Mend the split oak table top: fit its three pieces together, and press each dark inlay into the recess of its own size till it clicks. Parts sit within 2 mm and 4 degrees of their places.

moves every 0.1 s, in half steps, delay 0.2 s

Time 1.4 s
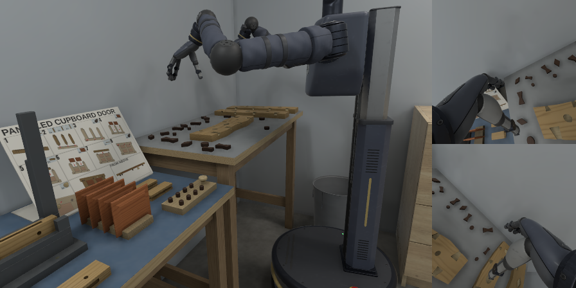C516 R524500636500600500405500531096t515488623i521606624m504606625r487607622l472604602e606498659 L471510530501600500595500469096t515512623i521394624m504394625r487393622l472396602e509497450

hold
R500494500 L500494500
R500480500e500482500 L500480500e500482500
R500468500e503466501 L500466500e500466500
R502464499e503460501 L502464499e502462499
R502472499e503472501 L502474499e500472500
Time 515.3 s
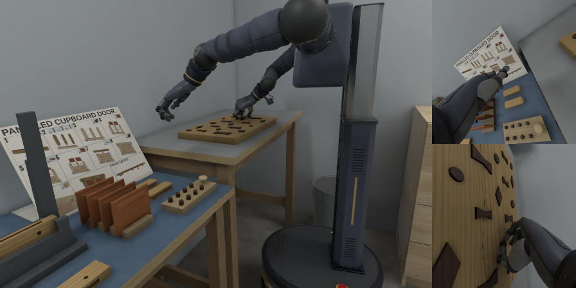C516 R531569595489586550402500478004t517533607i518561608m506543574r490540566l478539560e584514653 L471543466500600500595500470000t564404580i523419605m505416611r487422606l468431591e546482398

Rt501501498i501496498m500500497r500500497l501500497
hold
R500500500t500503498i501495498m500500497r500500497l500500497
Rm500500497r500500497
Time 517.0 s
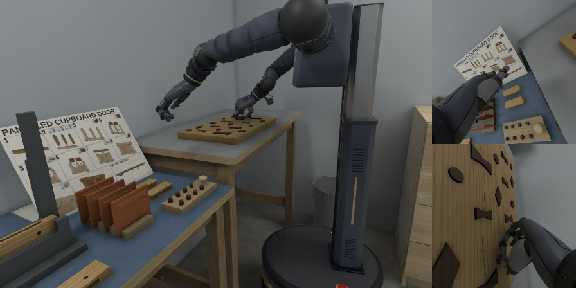C516 R531569595489586550402500478005t518532606i518560608m506544566r490542559l479541554e584514653 L471543466500600500595500470000t564404580i523419605m505416611r487422606l468431591e546482398

hold
hold
Rr500500501
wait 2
R501500502i500499500
Rt500500501i500499500
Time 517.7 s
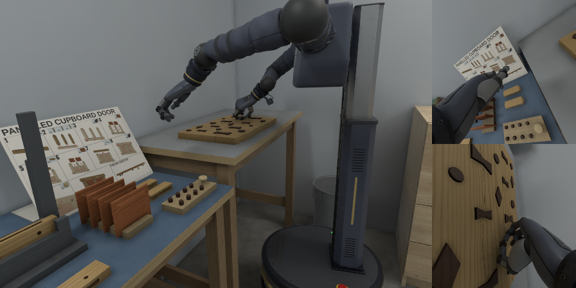C516 R531569595489586550402500478005t518532606i518561608m506544568r490541561l478540555e584514653 L471543466500600500595500470000t564404580i523419605m505416611r487422606l468431591e546482398

R500500500t500498500i500501500r500500499
Rt500497500i500503500
hold
R501500502t500499500m500500502r500500501l500500501
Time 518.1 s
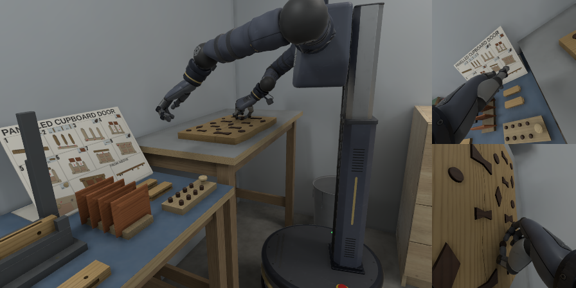C516 R531569595489586550402500478006t518531606i518561608m506544568r490541561l478540555e584514653 L470543466500600500595500470000t564404580i523419605m505416611r487422606l468431591e546482398

R501502502m500499504r500500502l500499502
Rm500499504r500500503l501498503
Rm500500503l501499503
R498500501m500500502r500500502
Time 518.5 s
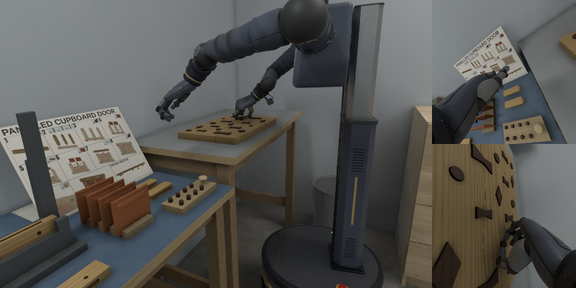C516 R531569595489586550402500478009t518530606i518564608m506543571r490541562l478540556e584514653 L470543466500600500595500470000t564404580i523419605m505416611r487422606l468431591e546482398

Rr500500502
Rm500500501l500500501
Rr500499501
Rr500499501
Rt500504500i500495500
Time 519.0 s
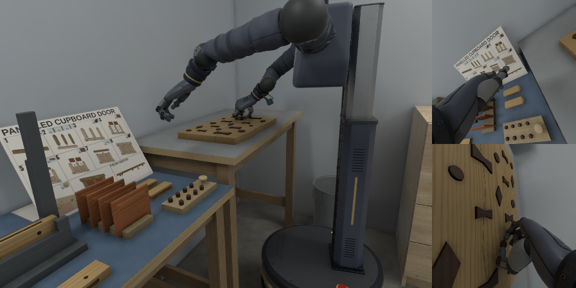C516 R531569595489586550402500478009t518530606i518564608m506543574r490541565l479539559e584514653 L470543466500600500595500470000t564404580i523419605m505416611r487422606l468431591e546482398

Rt500505500
hold
Rt500500499i500498498
R500500500t500502498i501496497m500500498r500500498l500500499
Rt500503498i501495497m500500497r500500497l501500497
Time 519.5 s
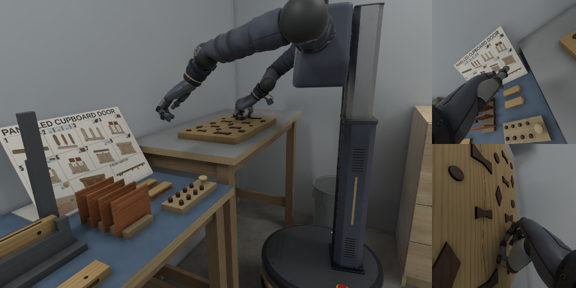C516 R531569595489586550402500478005t518532607i518561609m506543574r490540566l479539559e584514653 L471543466500600500595500470000t564404580i523419605m505416611r487422606l468431591e546482398

Rm500500497r500500497
Rt501504498m500500497r500500497l501501497
Rm500500497r500500497
Rm500500497r500500497l500500498
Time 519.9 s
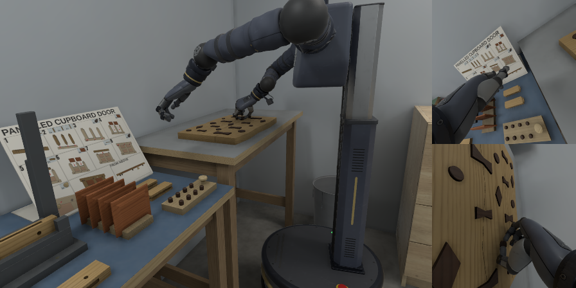C516 R531569595489586550402500478005t518532606i518560608m506543571r490540563l479539557e584514653 L471543466500600500595500470000t564404580i523419605m505416611r487422606l468431591e546482398

Rt500504498m500500497r500500497l500500498
hold
Rm500500497r500501498l500501498
hold
R500500500
R501498497m500501498r499501498l500501499
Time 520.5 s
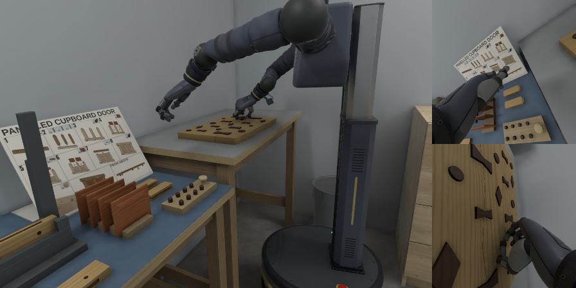C516 R531569595489586550402500478005t518532606i518560608m507544565r490541558l479540553e584514653 L471543466500600500595500470000t564404580i523419605m505416611r487422606l468431591e546482398

R501496497
R501494497
R502492496r500502499l500501499
R501490494
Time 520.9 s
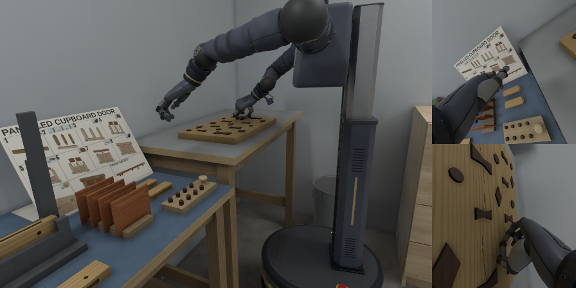C516 R531568595489586550402500478005t518532607i518560608m507544563r490541556l478541551e584514653 L470543466500600500595500470000t564404580i523419605m505416611r487422606l468431591e546482398

R499492496
R501494497
hold
R500498500
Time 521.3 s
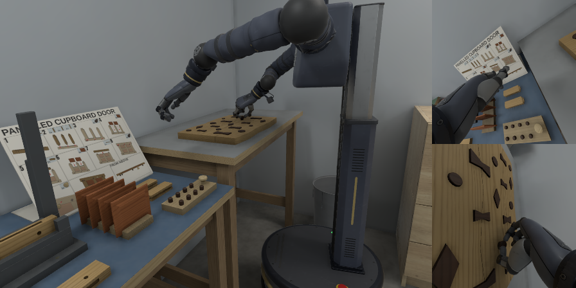C516 R531567594489586550402500478005t518532607i518560608m507545563r490543556l478542551e583514653 L470543466500600500595500470000t564404580i523419605m505416611r487422606l468431591e546482398

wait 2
R500500500499496498500
R500500500496490498500
R501498502492482498500
R502498503488478496500
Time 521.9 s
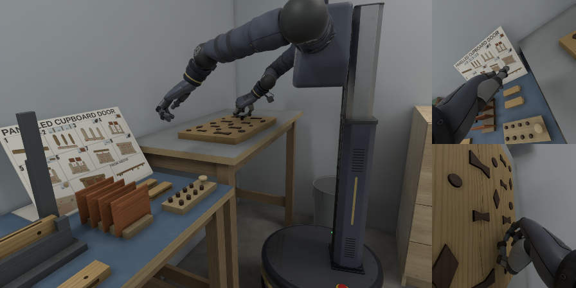C516 R531566594489586550403500477005t518532607i518560608m507545563r490543556l478542551e583513653 L470543466500600500595500470000t564404580i523419605m505416611r487422606l468431591e546482398

R501498504485472495500
R499500506484466494500
R499500506482462490500
R501500504481460489500
